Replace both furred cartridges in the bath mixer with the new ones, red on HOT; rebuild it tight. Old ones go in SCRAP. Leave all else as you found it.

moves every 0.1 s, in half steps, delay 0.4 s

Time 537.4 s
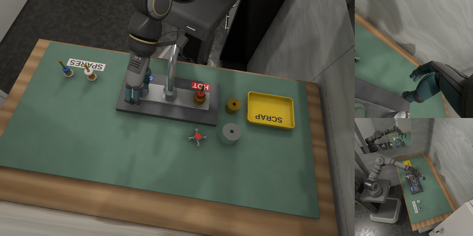C567 R491615312499600498459498409037t513514605i520564606m505564606e546560400

R616498582500490500500e570490604
R600512586500490500500e560494600
R576532575e543498584
R546558548e528506548
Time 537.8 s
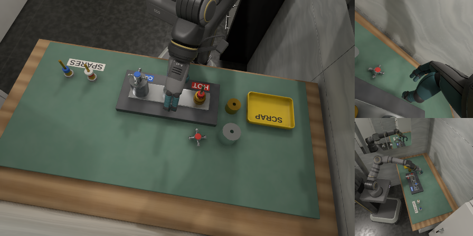C567 R514614315499600497464497407037t513514605i520564606m505564606e556561409

R521576525e515510517
R505576509e507512495
R500568503e502510488
R499550502e502508488
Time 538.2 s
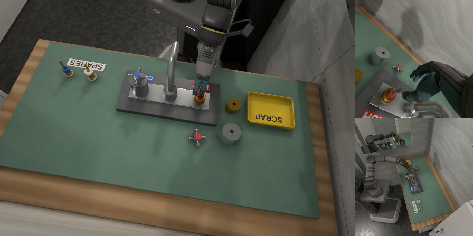C567 R526618325499600496467496406037t513514605i520564606m505564606e565561423

R497534500e500506490
R497520500e499504494
Re500502497
hold
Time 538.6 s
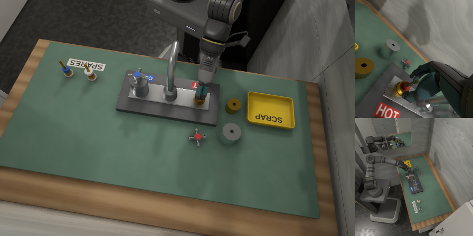C567 R527630326499600497467496406037t513514605i520564606m505564606e565562422

hold
hold
R497500500500498500500t500504500i500496500m500496500
Rt500506500i500494500m500494500
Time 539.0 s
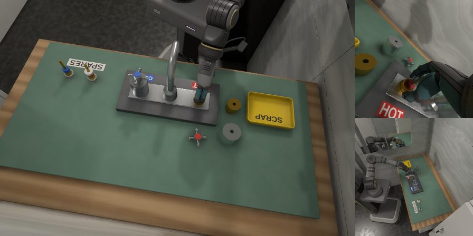C567 R527632326499600497467497406037t513514605i520564606m505564606e565563421

Ri500494500
Rt500505500i500493500m500494500
Rt500504500i500493500m500499500
Rt500504500i500493499m500499499
R497500500t500504500i500498499
Rt499504500
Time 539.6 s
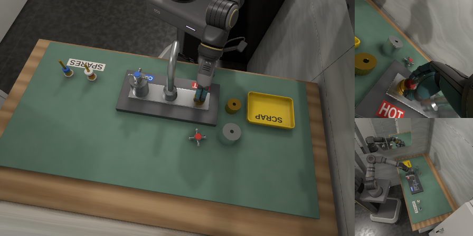C567 R527632326499600497468496405026t513520605i520558606m505560606e565562421

Rt499505500
Rt500505500
Rt500505500
Rt501507498i499495499m500497499
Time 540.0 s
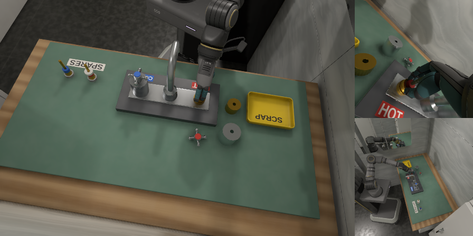C567 R527632326499600497468496405020t513524605i520555606m505559605e565562421

Rt502518493i498489497m500491497
Rt503528486i497484494m499486494
Rt504530485i497482494m499487495
hold
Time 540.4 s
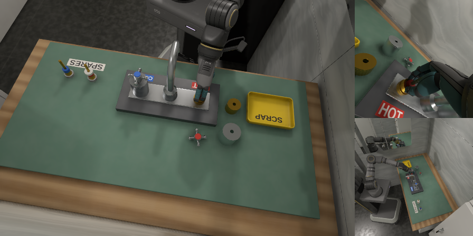C567 R527632326499600497468497405017t513527605i520556606m505558605e565562421

hold
R497498500
R497492500
R497484500
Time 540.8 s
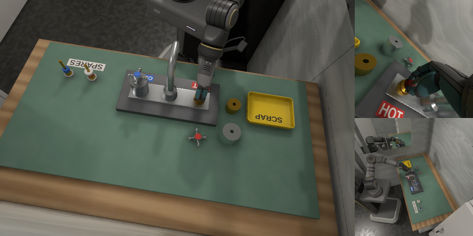C567 R527632326499600496468496405014t513528605i520556606m504554604e565562421

R498474499
R498470499
R498474499
R497484500
R497486500
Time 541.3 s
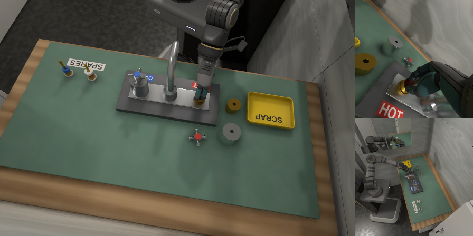C567 R527632326499600497468497405012t513529604i520554606m504555604e565562422

hold
hold
hold
R500482500t502523489i498487495m501490495
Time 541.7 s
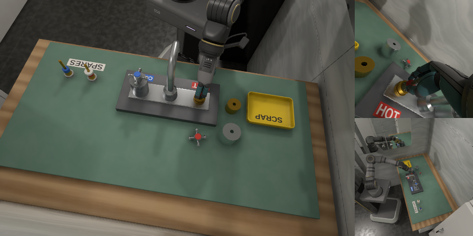C567 R527629326499600497468497405012t513530604i520554606m504555604e565562422

R503466500t502520491i498489496m501491496
R517454498500496500500t502518492i498490496m500492496
R537456496501488498500t502517493i499491497m500493497
R574478491501476498500t501516494i499492497m500494497
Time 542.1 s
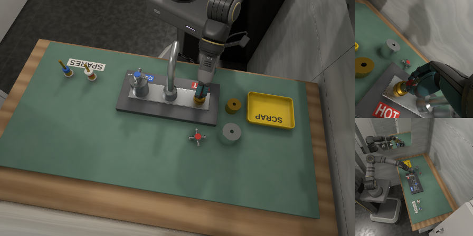C567 R527628326499600497468497405012t513530604i520554606m504555604e565561422

R611502484501464498500t501515495i499492498m500494498e506502512
R642520481503454500500t501514495m500494498e509512508
R661528479503448500500i498493498
R671530477503444500500t502513495m500494498
